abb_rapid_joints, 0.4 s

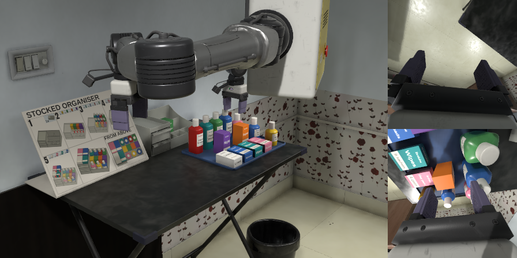R joints 68 92 -111 123 64 -55 -28, 269 -469 910, 1 0 -100, 92 -39 0, 64. L joints 98 81 -101 138 88 -87 57, 330 342 1109, 0 0 -100, 0 -100 0, 94. Torso joints 436. Base. Camera -176 1343 1467, 31 -89 -33, -95 -32 -1
T_ROB_R: MoveAbsJ [68.4,92.5,-110.6,123.3,64.2,-55.0,-28.0], vmax, fine, tool0;
T_ROB_R: g_MoveTo 63.9;
T_ROB_L: MoveAbsJ [97.5,80.9,-100.7,138.4,88.4,-86.9,57.4], vmax, fine, tool0;
T_ROB_L: g_MoveTo 93.9;
Set_torso [436.2];
Set_base [0.0,0.0,0.0];

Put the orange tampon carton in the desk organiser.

T_ROB_R: MoveAbsJ [64.6,92.9,-113.5,123.0,59.2,-49.9,-25.6], vmax, fine, tool0;
